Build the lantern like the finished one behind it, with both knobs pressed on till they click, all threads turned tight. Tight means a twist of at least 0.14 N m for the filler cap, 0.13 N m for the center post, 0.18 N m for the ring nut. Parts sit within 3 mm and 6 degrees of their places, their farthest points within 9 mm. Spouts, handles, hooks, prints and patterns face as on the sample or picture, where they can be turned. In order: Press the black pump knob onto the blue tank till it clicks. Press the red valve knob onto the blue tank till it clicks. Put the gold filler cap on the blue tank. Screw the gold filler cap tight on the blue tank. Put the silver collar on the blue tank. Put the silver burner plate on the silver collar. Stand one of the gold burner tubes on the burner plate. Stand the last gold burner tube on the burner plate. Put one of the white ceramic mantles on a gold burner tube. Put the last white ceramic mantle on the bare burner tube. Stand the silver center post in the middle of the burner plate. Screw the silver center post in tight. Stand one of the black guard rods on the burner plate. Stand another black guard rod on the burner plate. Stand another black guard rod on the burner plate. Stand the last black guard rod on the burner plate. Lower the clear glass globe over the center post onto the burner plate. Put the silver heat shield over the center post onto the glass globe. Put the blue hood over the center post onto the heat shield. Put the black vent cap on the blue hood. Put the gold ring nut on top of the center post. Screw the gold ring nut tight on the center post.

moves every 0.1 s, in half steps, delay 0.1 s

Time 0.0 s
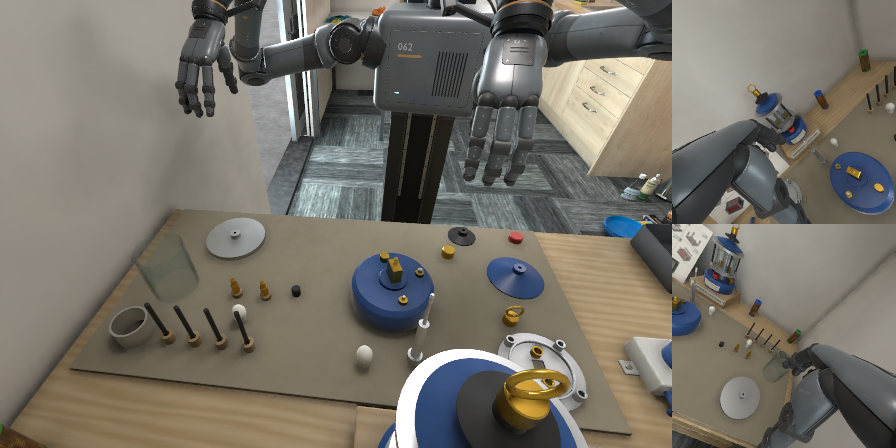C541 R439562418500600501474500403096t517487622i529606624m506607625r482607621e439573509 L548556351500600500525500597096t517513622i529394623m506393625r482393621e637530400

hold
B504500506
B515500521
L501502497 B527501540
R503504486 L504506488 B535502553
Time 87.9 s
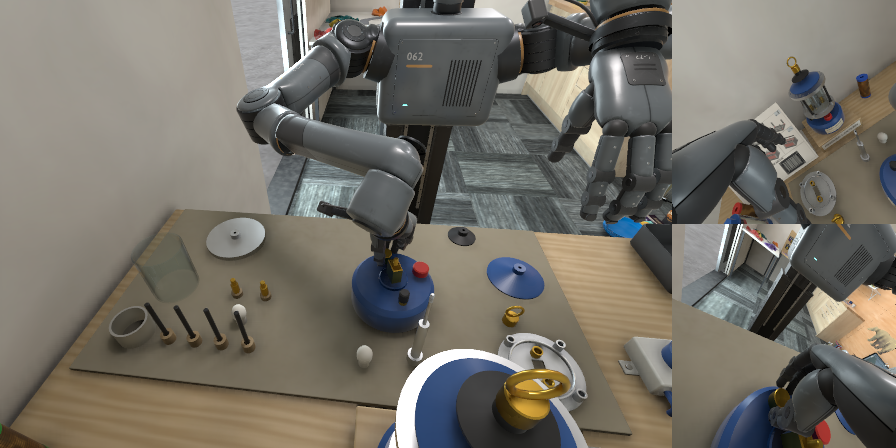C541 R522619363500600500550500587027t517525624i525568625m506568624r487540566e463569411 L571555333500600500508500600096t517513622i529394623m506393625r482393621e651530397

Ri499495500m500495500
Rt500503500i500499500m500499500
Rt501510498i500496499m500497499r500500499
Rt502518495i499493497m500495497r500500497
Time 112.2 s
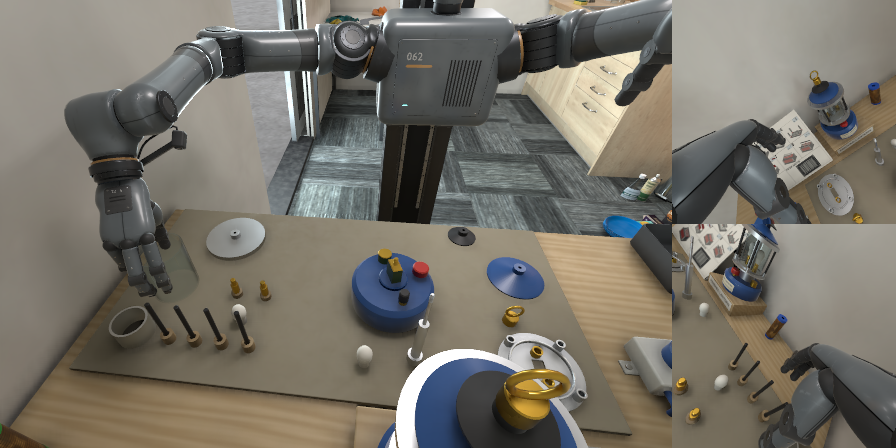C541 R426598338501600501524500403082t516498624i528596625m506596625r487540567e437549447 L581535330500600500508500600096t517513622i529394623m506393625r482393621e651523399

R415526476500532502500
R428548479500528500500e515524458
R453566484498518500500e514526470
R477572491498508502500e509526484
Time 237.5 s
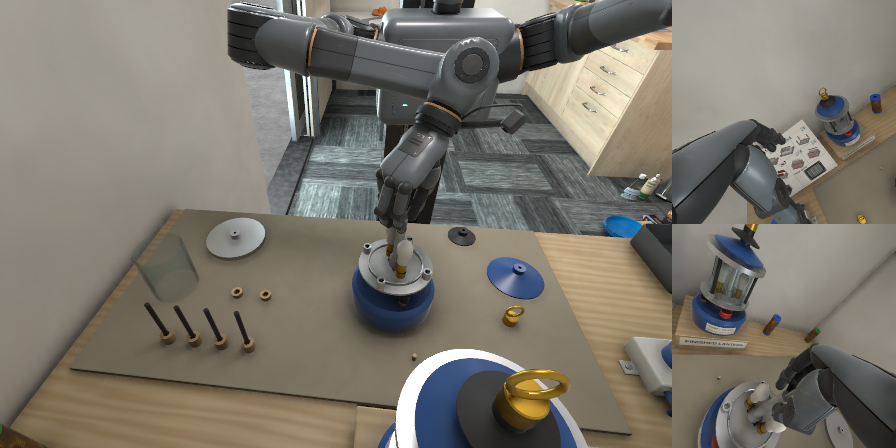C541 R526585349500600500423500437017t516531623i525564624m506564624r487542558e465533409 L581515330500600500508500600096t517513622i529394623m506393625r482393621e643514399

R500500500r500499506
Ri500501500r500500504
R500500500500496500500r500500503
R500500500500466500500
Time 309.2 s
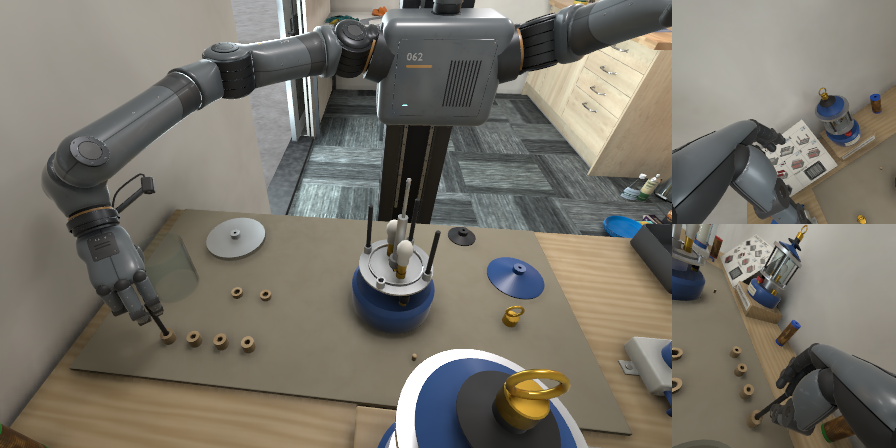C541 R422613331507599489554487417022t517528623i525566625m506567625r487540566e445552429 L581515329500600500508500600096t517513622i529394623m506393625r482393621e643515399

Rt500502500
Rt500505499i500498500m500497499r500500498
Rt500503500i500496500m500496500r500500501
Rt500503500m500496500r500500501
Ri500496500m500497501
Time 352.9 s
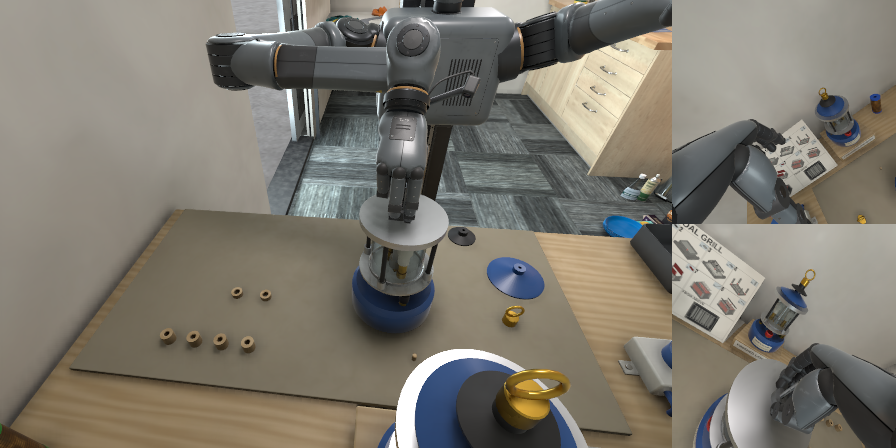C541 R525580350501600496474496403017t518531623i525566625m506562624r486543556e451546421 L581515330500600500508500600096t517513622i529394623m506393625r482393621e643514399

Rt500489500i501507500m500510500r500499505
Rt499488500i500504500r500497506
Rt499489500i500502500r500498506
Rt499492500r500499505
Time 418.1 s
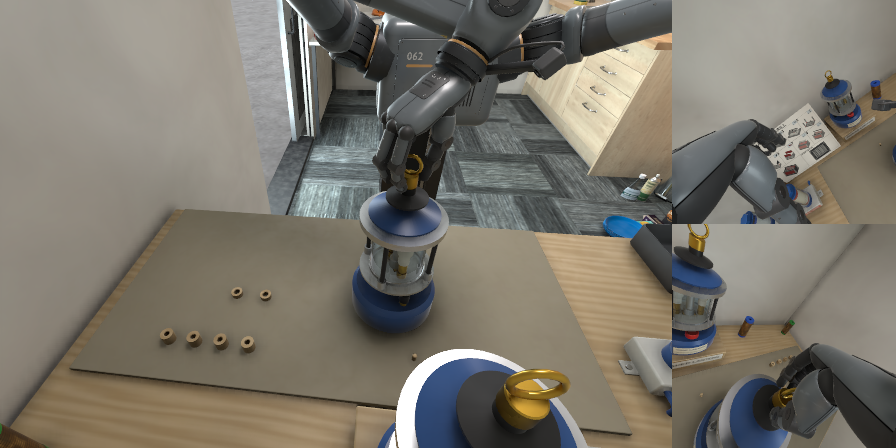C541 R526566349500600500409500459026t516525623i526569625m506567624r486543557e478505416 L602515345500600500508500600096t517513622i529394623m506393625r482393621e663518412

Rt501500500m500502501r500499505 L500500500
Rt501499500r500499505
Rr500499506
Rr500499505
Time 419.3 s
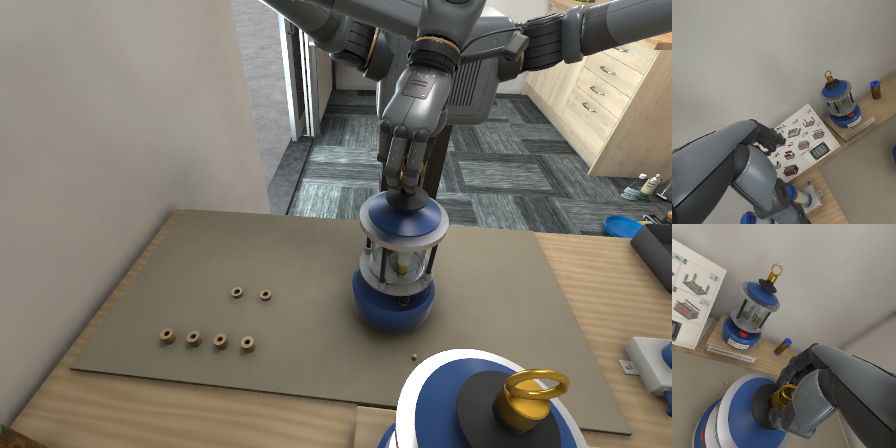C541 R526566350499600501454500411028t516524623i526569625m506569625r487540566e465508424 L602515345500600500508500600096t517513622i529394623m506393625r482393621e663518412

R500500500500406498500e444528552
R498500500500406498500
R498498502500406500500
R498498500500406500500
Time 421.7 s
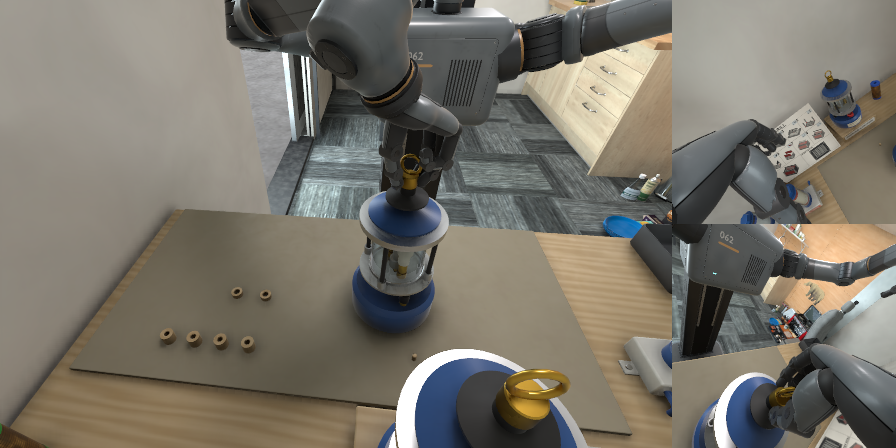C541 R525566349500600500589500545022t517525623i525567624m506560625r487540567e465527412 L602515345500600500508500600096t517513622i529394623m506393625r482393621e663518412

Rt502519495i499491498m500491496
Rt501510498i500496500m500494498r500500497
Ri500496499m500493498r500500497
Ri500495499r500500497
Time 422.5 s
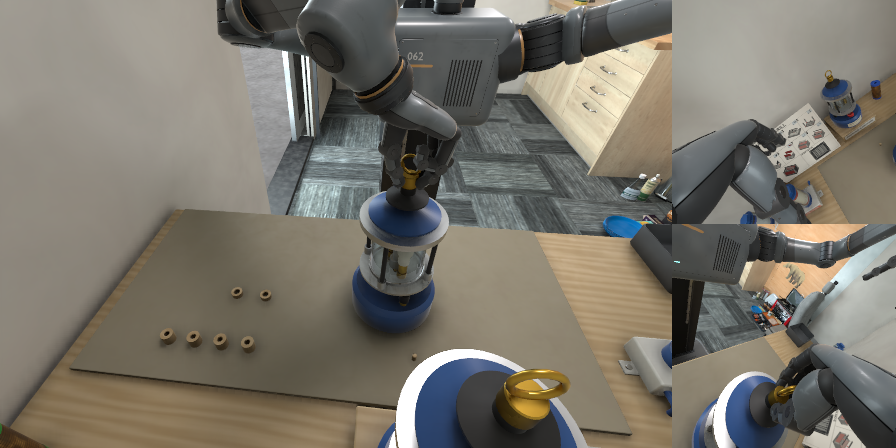C541 R525566349499600500599501517015t517530623i525564624m506557624r487540560e461526416 L602516345500600500508500600096t517513622i529394623m506393625r482393621e663518412

R501500506500596498500t502513496i500494498
R501500506500594498500t503515496i499493498m500494498e468470567
R503500505500592498500t503515495m500494497r500501499
R505500505498592500500t504517495i499491497m500492497
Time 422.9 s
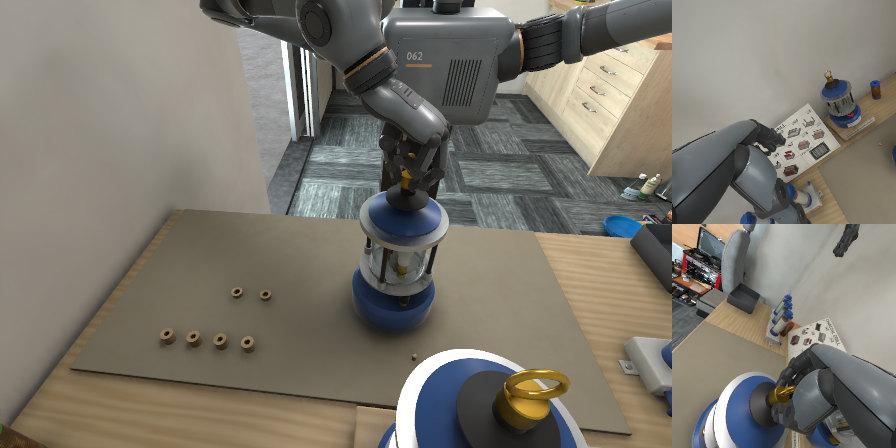C541 R524566349500600501586501448014t516531623i525564624m506558624r487541557e452520430 L602515345500600500508500600096t517513622i529394623m506393625r482393621e663518412

R505500505498592500500i499490497r500501499
R507500505500592500500
R509502502500594500500
R509502502498594500500e530472477
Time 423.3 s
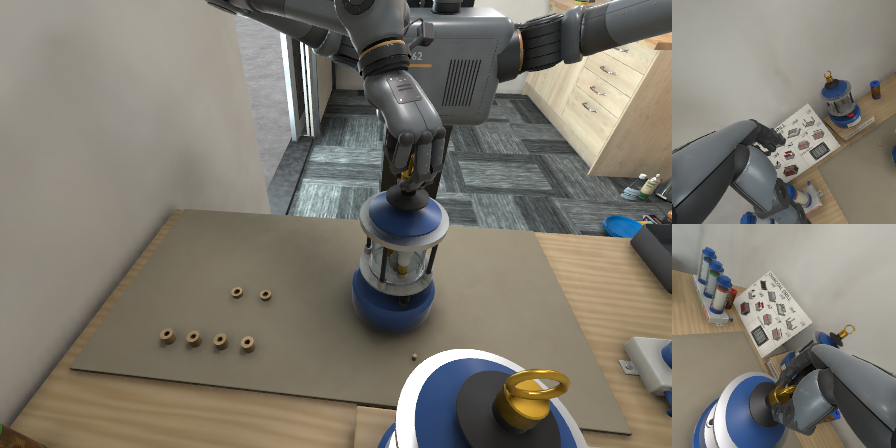C541 R524566350500600501533501406013t516531623i525564624m506557624r486543556e451515436 L602515345500600500508500600096t517513622i529394623m506393625r482393621e663518412

R508500500498594500500e543466466
R508500498498594500500e555468455
R508500498500596500500e566470448
R507502496500596502500e576470446
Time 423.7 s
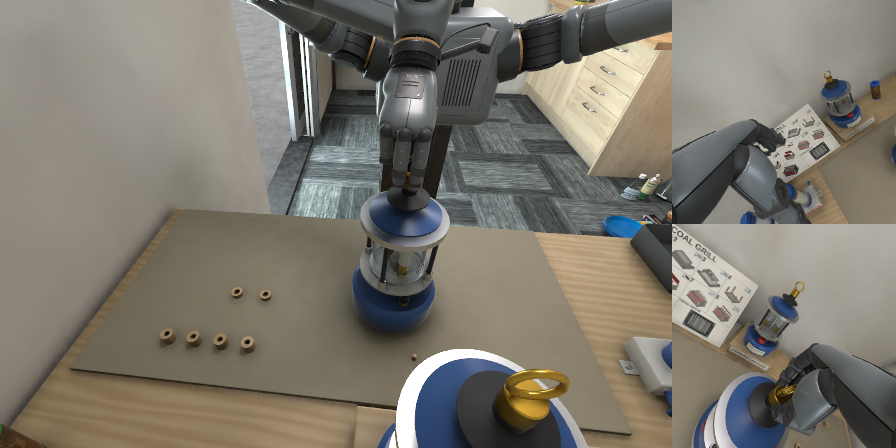C541 R525566350501600500464500407013t516531623i525564624m506557624r486543556e459510430 L602515346500600500508500600096t517513622i529394623m506393625r482393621e663518412

R505502495500594502500e580474447
R505500495498596502500
R505500495498576502500t502509498i500495499m500496499
R505500495500536502500t500499500i500499500m500499500
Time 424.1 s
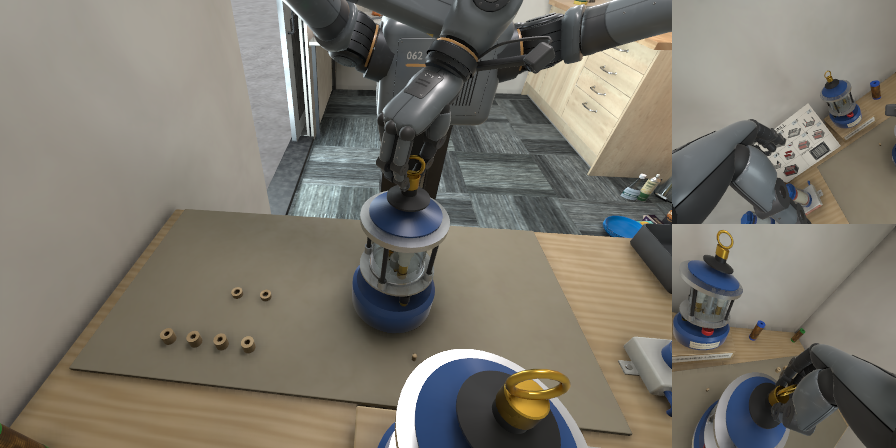C541 R525566350500600500413500451013t516531623i525564624m506557624r486543556e474504419 L602515346500600500508500600096t517513622i529394623m506393625r482393621e663518412

Ri500501500m500501500
Rt500498500i500502500m500502500
R502502498t501499500i500502500m500502500
Rt501498500i500503500m500503500
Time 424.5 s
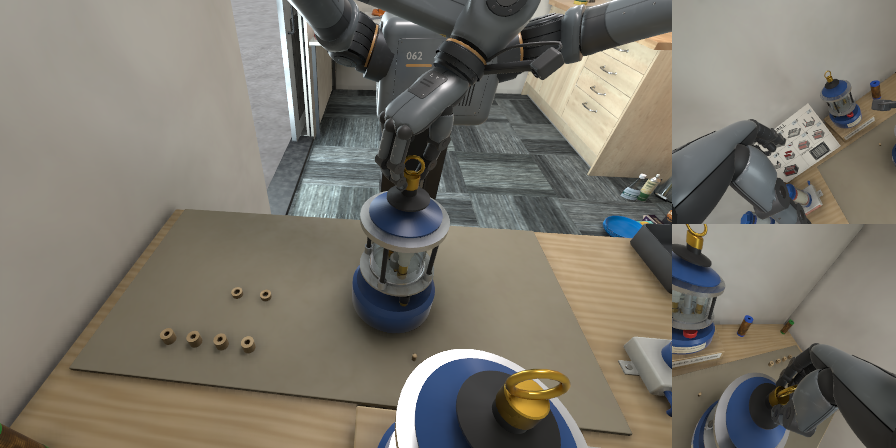C541 R525566350500600500409500459018t515528623i525566624m506559624r486543556e478504416 L602515346500600500508500600096t517513622i529394623m506393625r482393621e663518412

Rt501497500m500504500
Rt500497500i500501500m500504500
Rt500499500i500499500m500502499
Rt500501500
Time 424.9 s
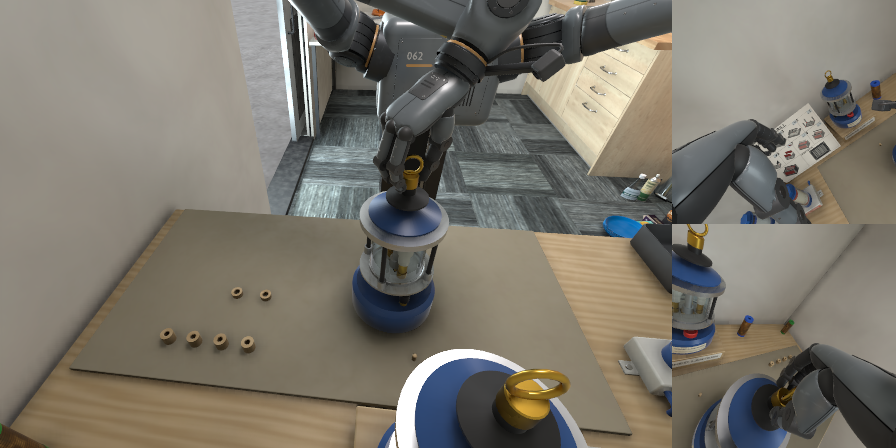C541 R526566349500600500409500459025t516525623i525568624m506564624r486543556e478504416 L602515345500600500508500600096t517513622i529394623m506393625r482393621e663518412

hold
hold
Rm500498500
hold
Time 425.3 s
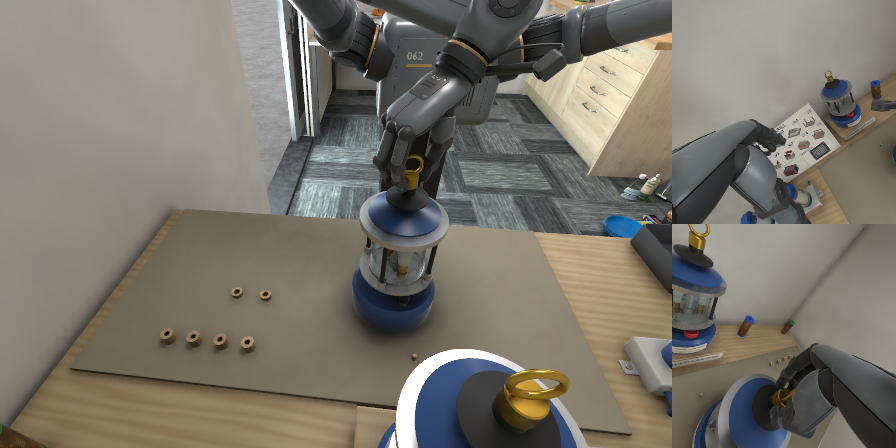C541 R526566349500600500409500459023t516526623i525567624m506565624r486543556e478504416 L602515345500600500508500600096t517513622i529394623m506393625r482393621e663518412

Rm500497499
Rm500497499
R502498502500494500500m500496499
R502498502500460500500
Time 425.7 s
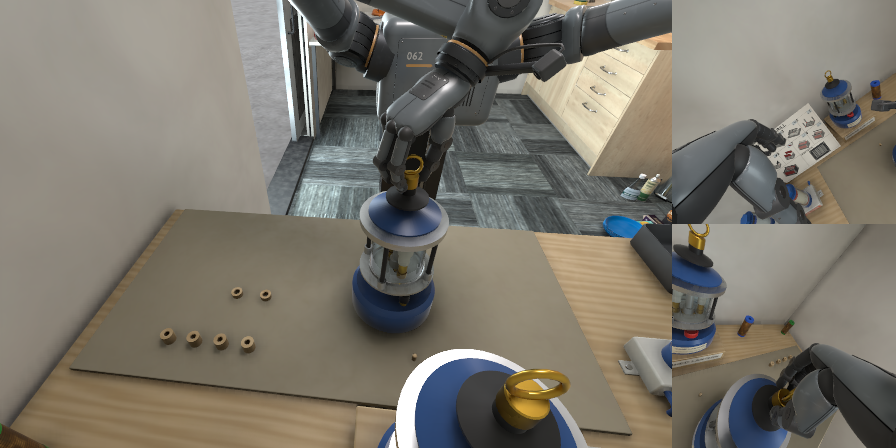C541 R526566349500600500409500458023t516526623i525567624m506564624r486543556e478504416 L602515345500600500508500600096t517513622i529394623m506393625r482393621e663518412

R502500502500424500500m500496499e440508536
R501500504500406500500
R501500504500404498500m500496499
R500500502502404498500e428528551
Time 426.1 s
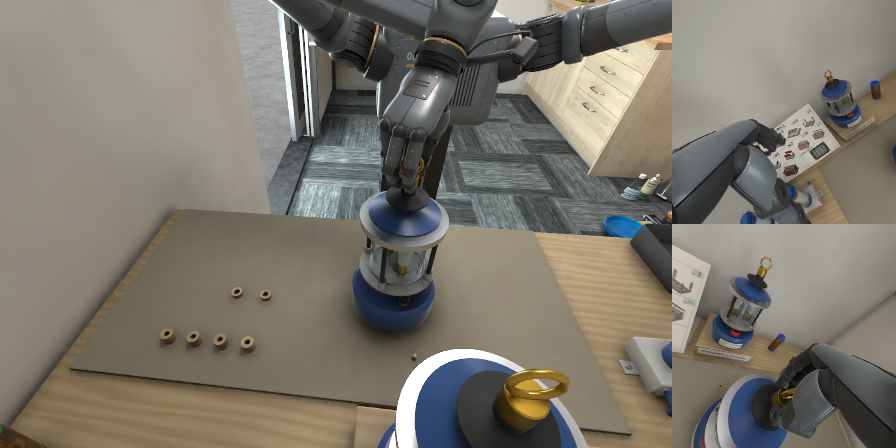C541 R526566349499600500445500416022t516526623i525567624m506563624r486543556e468506423 L602515345500600500508500600096t517513622i529394623m506393625r482393621e663518412

R502500502502406500500
R504500501500404500500m500498499
R504500501500404500500
R502500502500406500500e475518526
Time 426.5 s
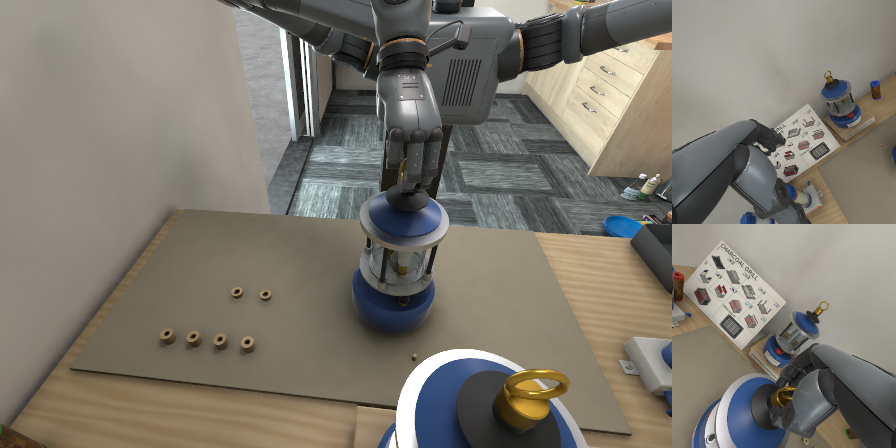C541 R525566350499600501513501401021t516526623i525567624m506561624r486543556e454513433 L602515345500600500508500600096t517513622i529394623m506393625r482393621e663518412

R500500502500406500500
R500498500500408500500m500499500
R500498500500408500500
R500500500500406500500
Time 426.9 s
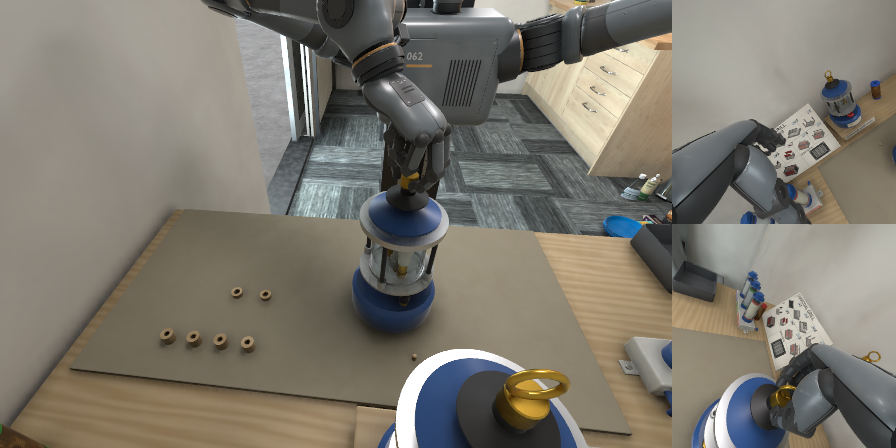C541 R525566349499600500574501432022t516526623i525567624m506561624r486543556e450517435 L602515345500600500508500600096t517513622i529394623m506393625r482393621e663518412

R500500500502404500500m500500499e524524443
R500500498502404500500m500501500
R500500498500402500500t500502500i500498500m500499500
R500502500500404502500t500503500e556522430
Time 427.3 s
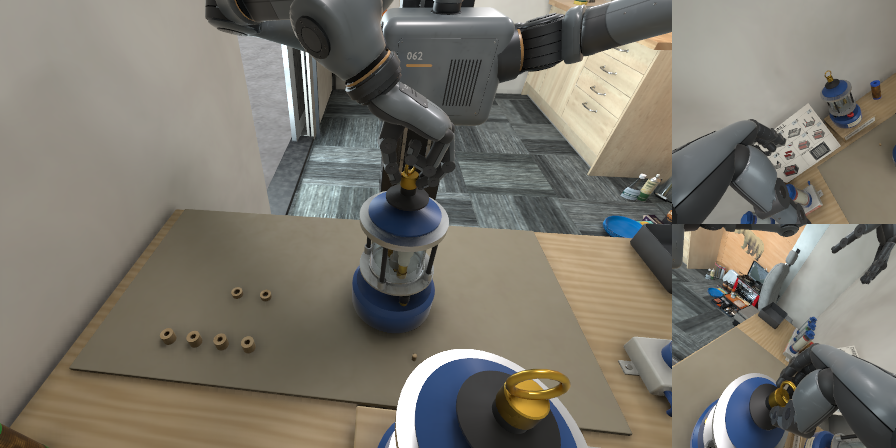C541 R525565349500600500600500497022t516526623i525567624m506561623r486543556e455523424 L602515345500600500508500600096t517513622i529394623m506393625r482393621e663518412

R502500500500406502500m500499501
R502498502500434502500
hold
hold
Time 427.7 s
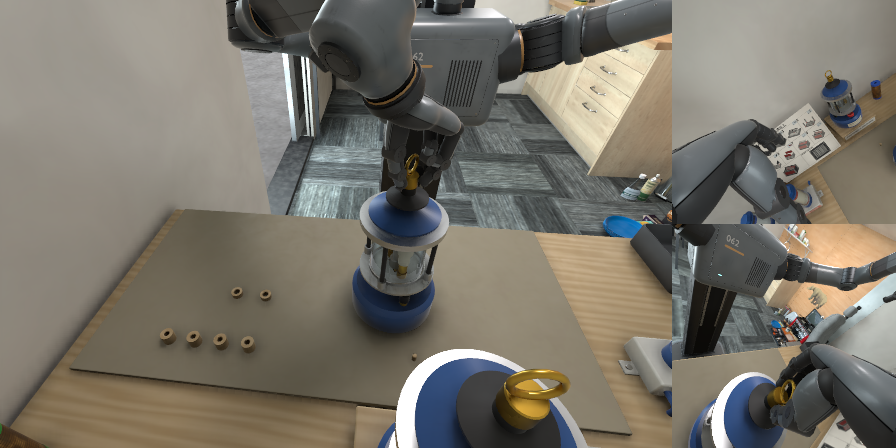C541 R526566349501600500586499550020t516527623i525565624m506560624r486543556e466527411 L603516345500600500508500600096t517513622i529394623m506393625r482393621e663518412

R498500502500500502500t501500500i500501500m500499500r500498507
Rm500496500r500498511
hold
Rt500502500m500500499
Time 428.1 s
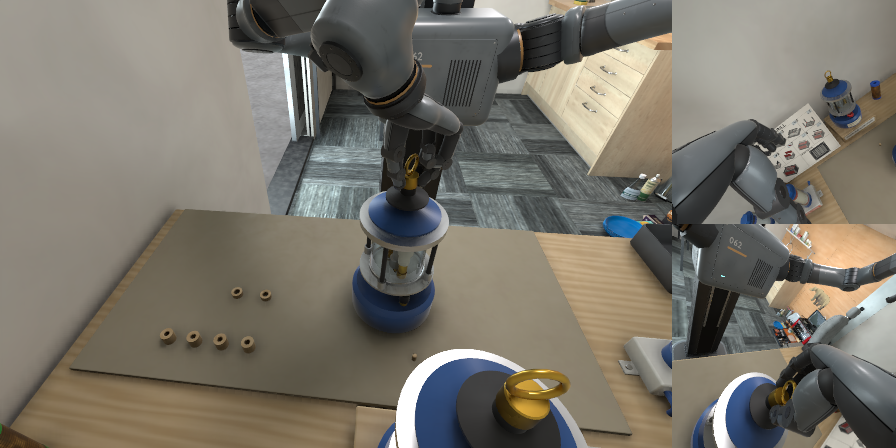C541 R525566349500600500586500550020t517527623i525566624m506559625r487540564e467527410 L602515345500600500508500600096t517513622i529394623m506393625r482393621e663518412

Rt500508499i500497500m500499499r500500499
R498500500t500510498i500496499m500499499r500500497
Rt501509498i500496499m500497499
Rt501509498i500494499m500495498r500500497
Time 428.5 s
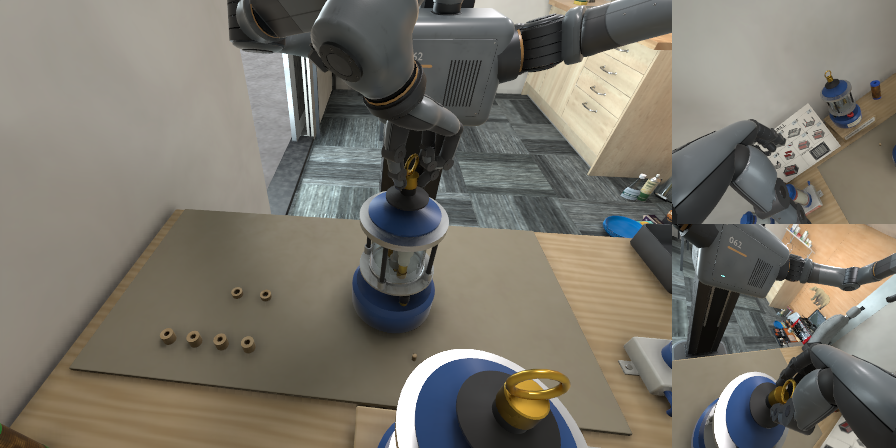C541 R525566349500600500586500550017t516529623i525566625m506559624r487540564e467527410 L602515345500600500508500600096t517513622i529394623m506393625r482393621e663518412

R500500502500502500500t502511497i499493498m500494497r500500497
R500500502500532500500t501512496
R500500502500570500500t502514496i499493498m500494498r500500497e450482550
R499500504500590500500t502515496
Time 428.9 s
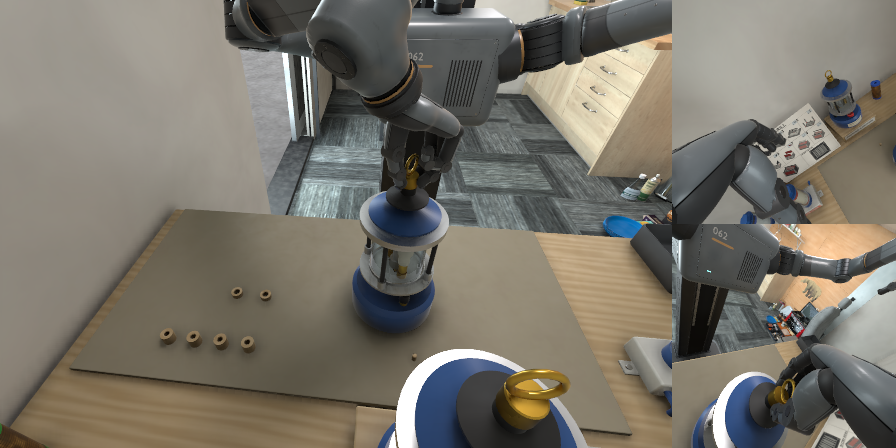C541 R526566349500600500594500535014t516530623i525564624m506557623r487541561e464527412 L603516345500600500508500600096t517513622i529394623m506393625r482393621e663518412

R499500506500596498500t503516495i499492498m500494498r500500497
R501500506500596498500t504518495i499491498r500501497e455470574
R504500507500598500500t505517495
R506500507498596500500
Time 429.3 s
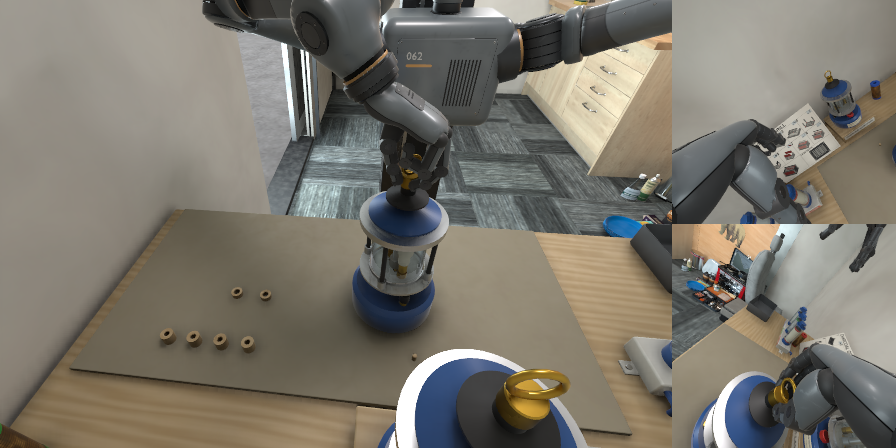C541 R525566349499600501594501466012t514531623i525564624m506555623r487541558e454521426 L602515345500600500508500600096t517513622i529394623m506393625r482393621e663518412

R506500507498594498500t506517495i499490497r500501499
R507500505500592498500
R507502505500592500500e509474510
R509502502498594500500
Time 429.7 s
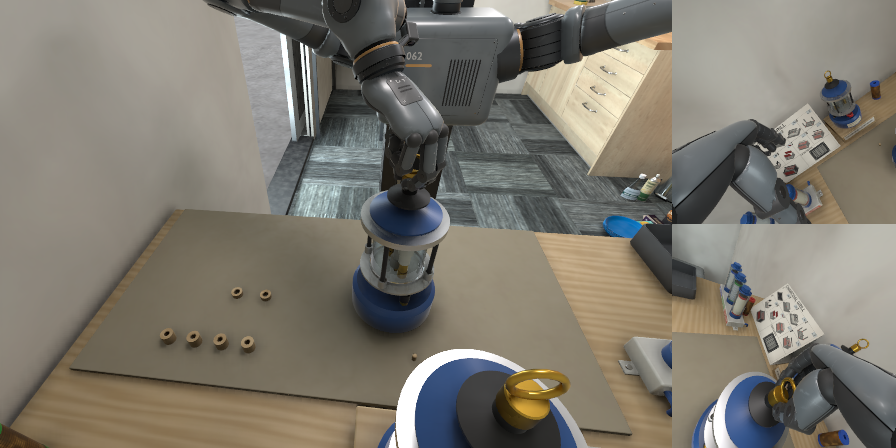C541 R525566349500600501550501413012t515532623i525564625m506555623r486542556e450516436 L602515345500600500508500600096t517513622i529394623m506393625r482393621e663518412

R509502502498596500500
R508502500498596500500e543470464
R508502498500598500500e559464454
R507502496500598502500e569466450
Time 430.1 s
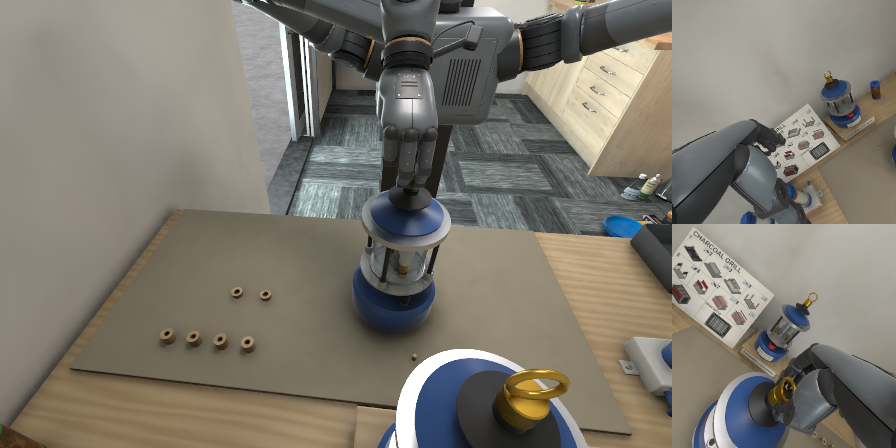C541 R525566350501600500481500402012t515532623i525564625m506555623r486542556e456510432 L602515346500600500508500600096t517513622i529394623m506393625r482393621e663518412

R505502497500598502500e578470445
R505502497498598502500
R505502495498598502500t507517495r500501500
R505502495500570502500
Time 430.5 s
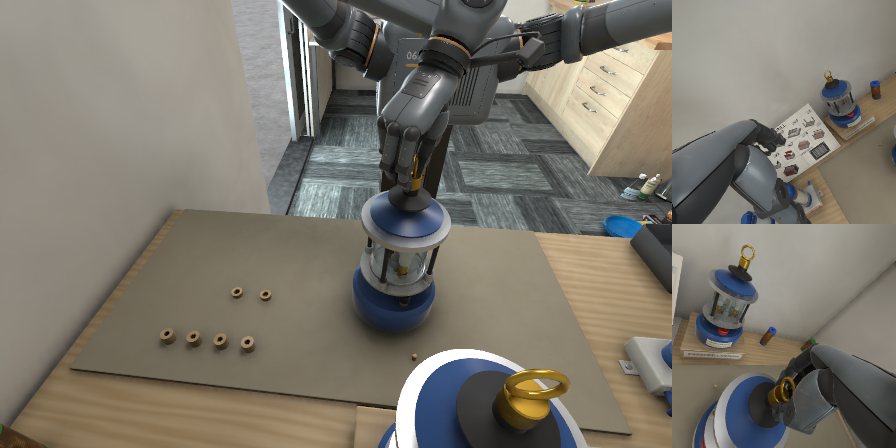C541 R526566350500600500421500439011t515532623i525564625m506555623r486542556e471504422 L602515346500600500508500600096t517513622i529394623m506393625r482393621e663518412

R505502495500532502500
hold
R500502498500502500500
Ri499488496m500497499
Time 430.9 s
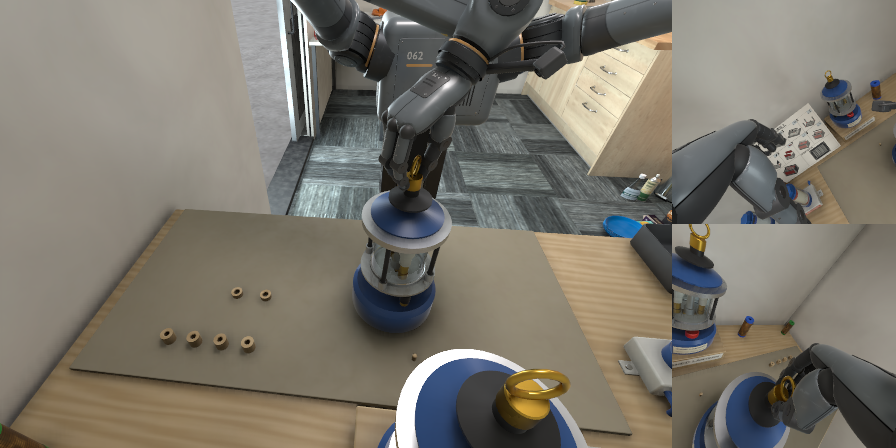C541 R526566350500600500409500459011t517532623i525565625m506554623r486543556e479503417 L602515346500600500508500600096t517513622i529394623m506393625r482393621e663518412

hold
hold
hold
Rt504511496i499491497m500498499
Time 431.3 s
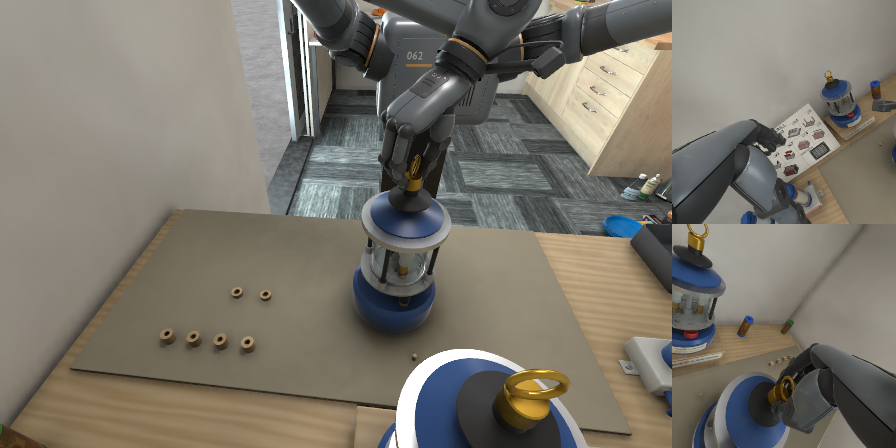C541 R526566350500600500409500459011t517532623i525565625m506554623r486543556e479503417 L602515346500600500508500600096t517513622i529394623m506393625r482393621e663518412

Rt501503499i500497499m500499499
Rt500499500i500501500m500501500
Rt500499500i500502500m500502500
Rt500499500i500502500m500503500
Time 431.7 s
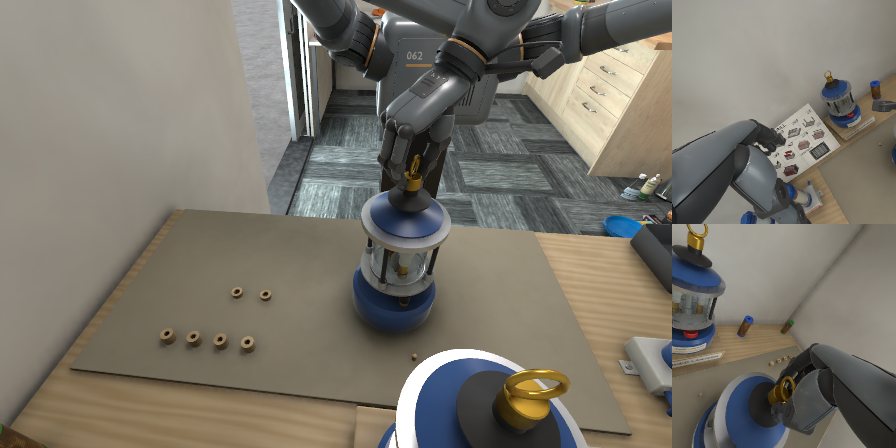C541 R526566350500600500409500459014t516531623i525566625m506554623r486543556e479503417 L602515346500600500508500600096t517513622i529394623m506393625r482393621e663518412

Rt501498500i500502500m500503500
Rt501494500i501506500m500510501r500499502
Ri500505500m500515502r500498506
Ri500502500m500517502r500497506
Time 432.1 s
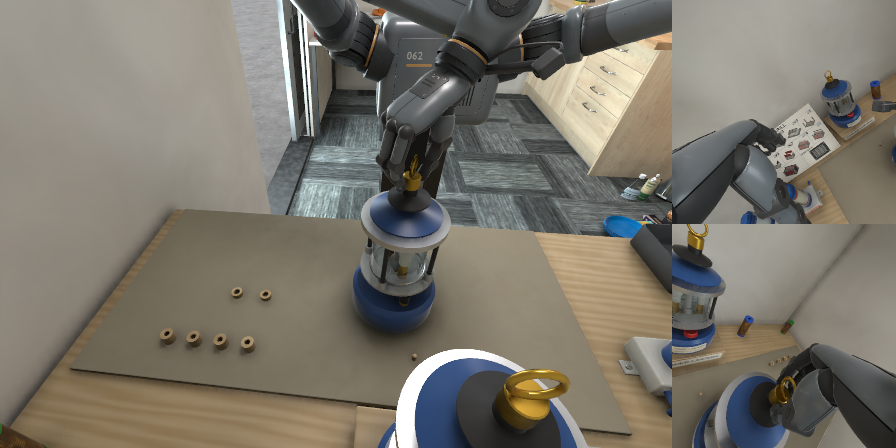C541 R526566350500600500409500459023t517527623i526571625m506561623r486543557e479504417 L602515346500600500508500600096t517513622i529394623m506393625r482393621e663518412

Rt500498501i500498500m500511501r500498507
Ri500497500m500502500
Rm500497500r500500503
Rr500500502
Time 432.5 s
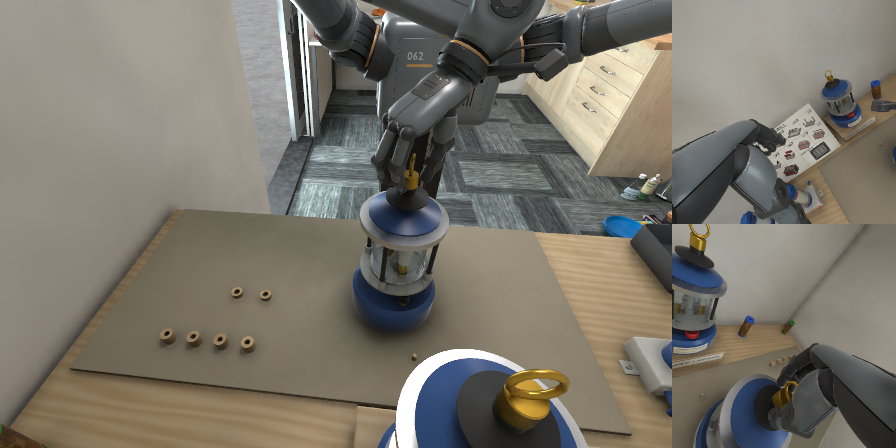C541 R526566349500600500409500459032t517524624i526570625m506573624r487540565e479504417 L603515345500600500508500600096t517513622i529394623m506393625r482393621e663518412

Rm500497500
hold
hold
hold
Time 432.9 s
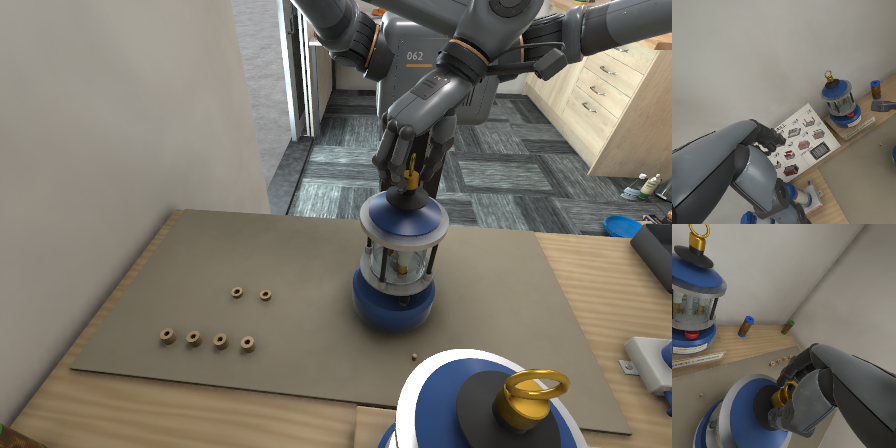C541 R526566349500600500409500459030t517524624i526570625m506570624r487540567e479504417 L602515345500600500508500600096t517513622i529394623m506393625r482393621e663518412

hold
R500500500
R500500500500498500500t500501500e503494503
R500500500500468500500e477496517
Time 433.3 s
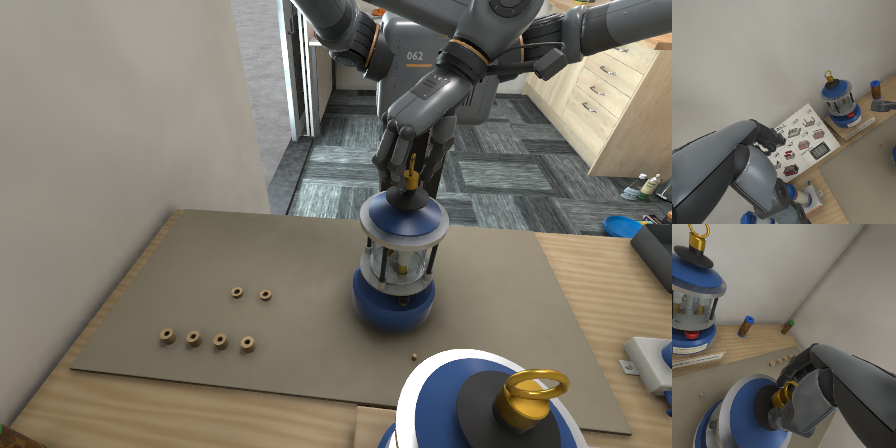C541 R526566349500600500409500459029t517524624i526570625m506569624r487540567e479504417 L602515345500600500508500600096t517513622i529394623m506393625r482393621e663518412

R500500502502430500500
R499500504502408500500
R497500505500402500500e421524551
R497500505500402500500
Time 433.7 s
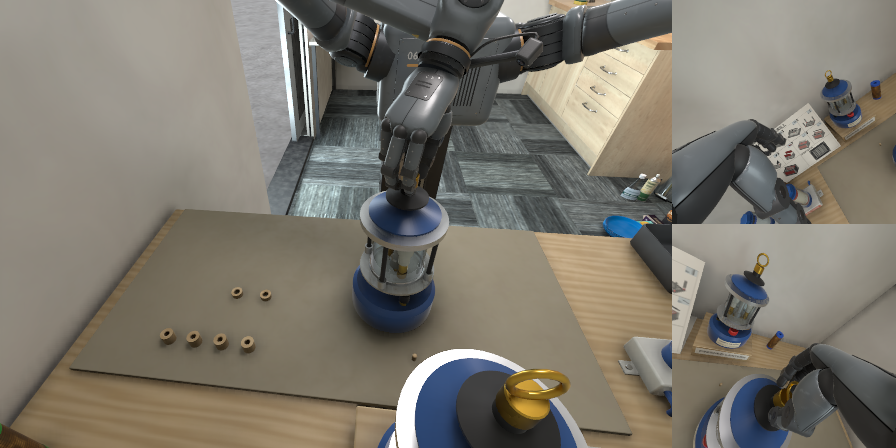C541 R526566349500600501442500419029t517524624i526570625m506569624r487540567e469505422 L603515345500600500508500600096t517513622i529394623m506393625r482393621e663518412

R500500502500404498500
R500500502500404498500e443530548
R498500502500404500500
R498500502500406500500
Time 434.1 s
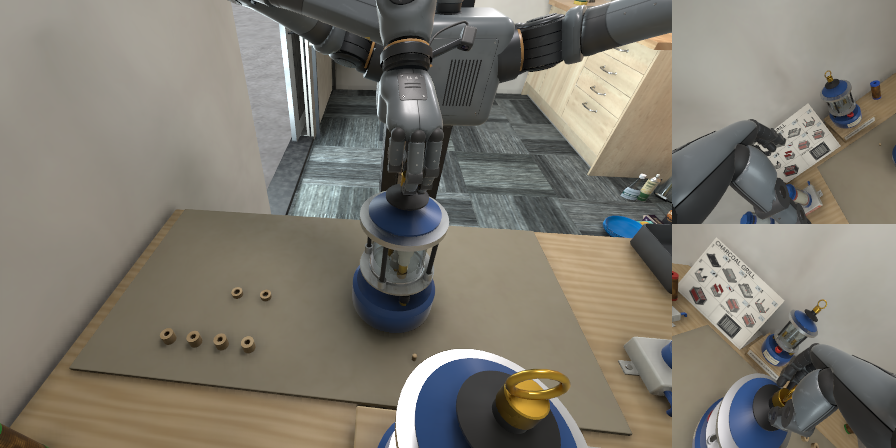C541 R526566350499600500510500400029t517524624i526570625m506569624r487540567e455511433 L602515345500600500508500600096t517513622i529394623m506393625r482393621e663518412

R498498500502408498500
R498498498502410498500
R497500497500408498500e497532476
R498500498500406500500
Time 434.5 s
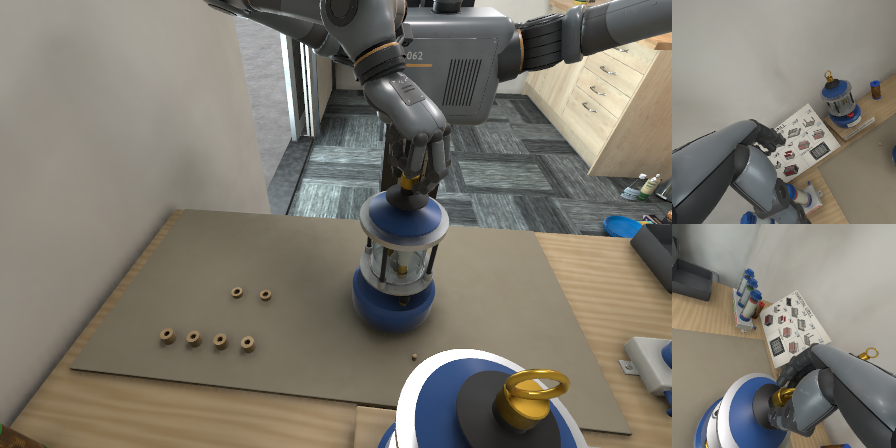C541 R526566350499600500571501430029t517524624i526570625m506569624r487540567e450516436 L602515345500600500508500600096t517513622i529394623m506393625r482393621e663518412

R498500500502404500500
R500498498502404500500
R502498498502404500500t500501500e544524431
R502500500500402502500t500502499
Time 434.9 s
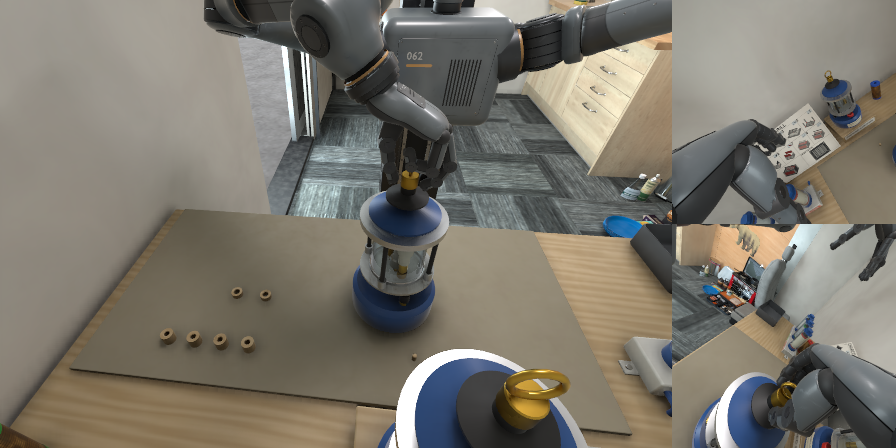C541 R525566350500600500600500493029t517525624i526570625m506569624r487540567e453523425 L602515345500600500508500600096t517513622i529394623m506393625r482393621e663518412

R500500500500402502500t500508498i500497499m500497499r500500499
R500500500502428502500t500501500i500498500m500498500r500501500
R500500500502466502500t500505499r500500499
Rt501511497i500496499m500496498r500500497
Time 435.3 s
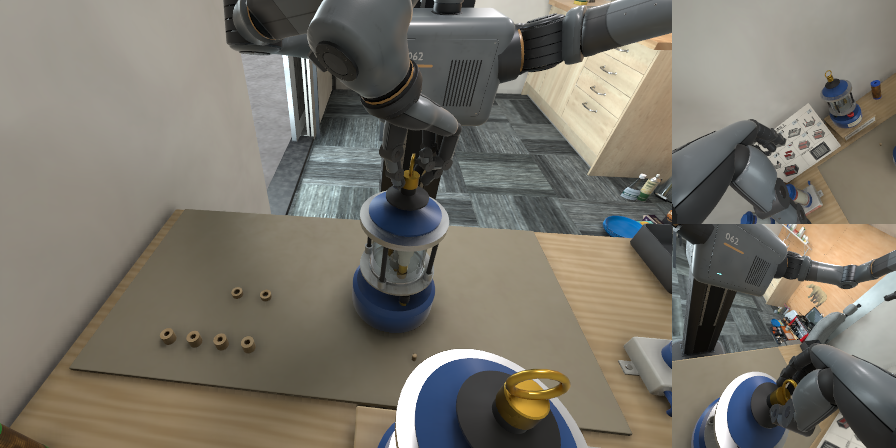C541 R525566349500600500587500550024t517528623i525568624m506567624r487540566e465528411 L603515345500600500508500600096t517513622i529394623m506393625r482393621e663518412

Rt502518495i499492498m500493497r500500497
Rt501512497i500495499m500495499r500500497
Rt502514496i500494499m500496499r500500497
hold
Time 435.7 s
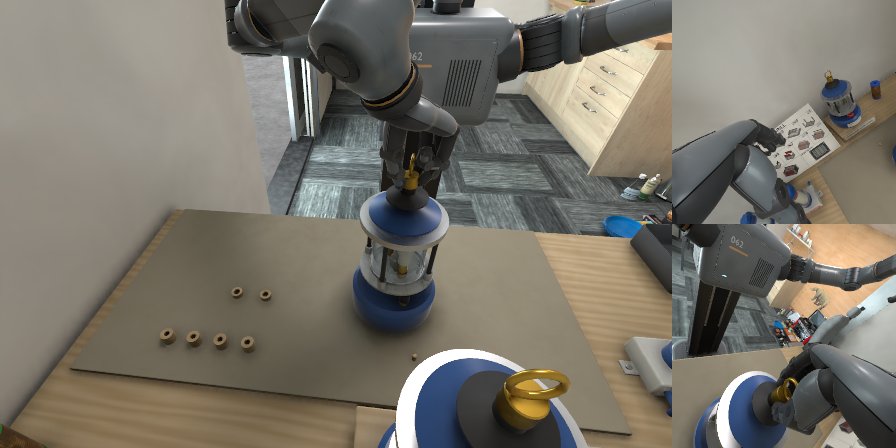C541 R525566349500600500586500551017t516532622i525566624m506564623r487540563e466528411 L602515345500600500508500600096t517513622i529394623m506393625r482393621e663518412

Rt503516495i499492498m500494498r500500497
R501500504500524500500t503517495i499492498r500500497e482488519
R503500503500564500500
R503498505500590500500r500501498
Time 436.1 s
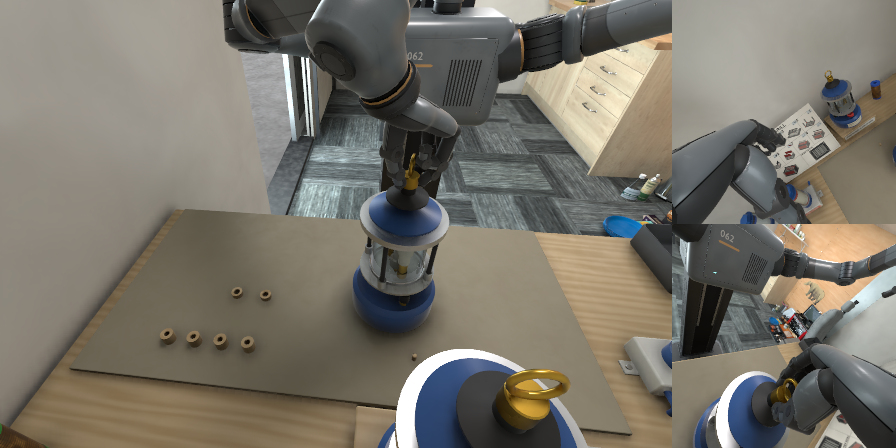C541 R525566349500600500592500538016t516532623i525565624m506563623r487540559e464527412 L602515345500600500508500600096t517513622i529394623m506393625r482393621e663518412

R501500506500596498500e446474572
R503500505500596498500r500501499
R505500505500596500500
R507500503500596500500r500501499
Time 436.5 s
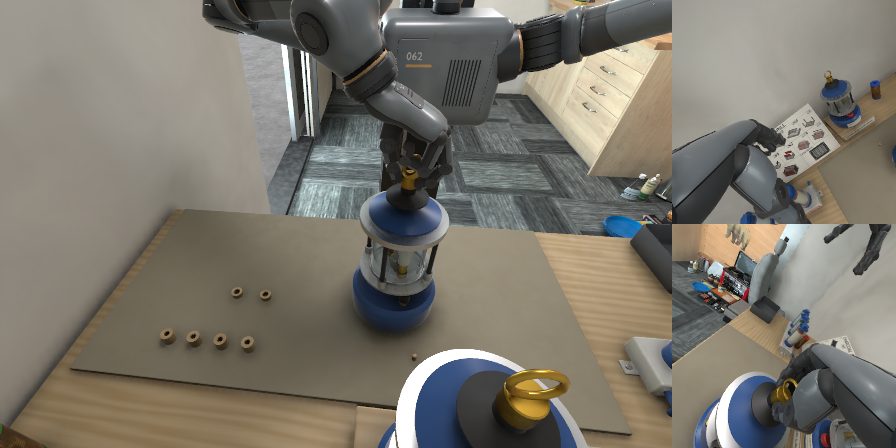C541 R525566350499600500595501469016t516532623i525565624m506563623r487541558e453522426 L602515345500600500508500600096t517513622i529394623m506393625r482393621e663518412

R507500503498594498500
R507502503498592498500e496474530
R508502500500592500500
R508502500500592500500
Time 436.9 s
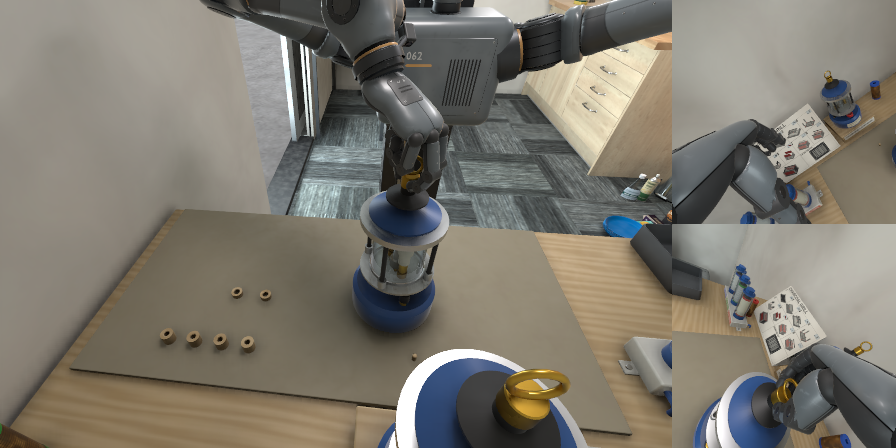C541 R525566350500600501552501415016t515532623i525565624m506563623r487542557e450517436 L602515345500600500508500600096t517513622i529394623m506393625r482393621e663518412

R508502498498594500500
R507502496498598500500e541472464
R507500496498598502500t505517495e557466452
R507500494498598502500e566466448
